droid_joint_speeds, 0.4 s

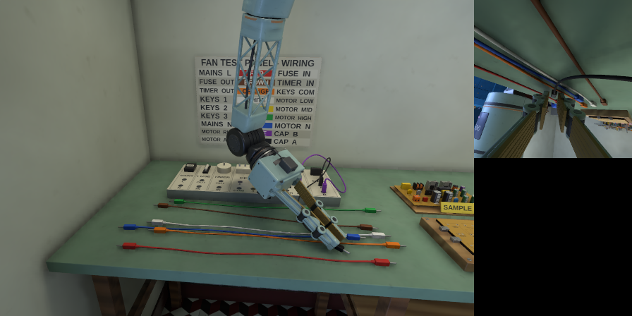R joints 63 71 94 -18 75 -5, 178 -510 28, -64 59 -50, -68 -73 0, 20. Torso joints 241. Base. Camera 361 2 416, 8 -93 -36, -100 -8 1

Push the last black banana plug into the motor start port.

[0.00, 0.00, 0.00, 0.00, -0.01, 0.00, 1.00, 0.000, 0.000, 0.000, 0.000]
